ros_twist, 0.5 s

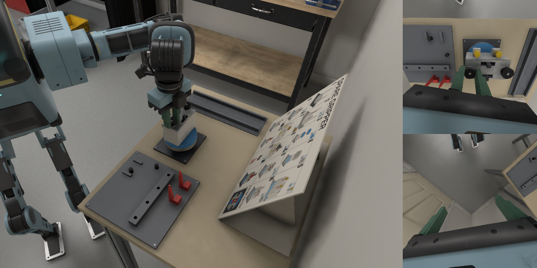R 429 -55 1186, 0 0 -100, 0 100 0, 110. L 370 464 988, 0 -1 -100, -34 94 -1, 23. Base. Camera 904 254 1554, -59 34 -74, 47 88 3

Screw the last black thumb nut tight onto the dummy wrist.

right_twist: {linear: {x: 0.000, y: 0.000, z: 0.000}, angular: {x: 0.00, y: 0.00, z: 0.00}}
right_gripper: {position: 0.110}
left_twist: {linear: {x: 0.000, y: 0.001, z: 0.002}, angular: {x: 0.00, y: -0.01, z: -1.12}}
left_gripper: {position: 0.014}
cmd_vel: {linear: {x: 0.000, y: 0.000}, angular: {z: 0.000}}
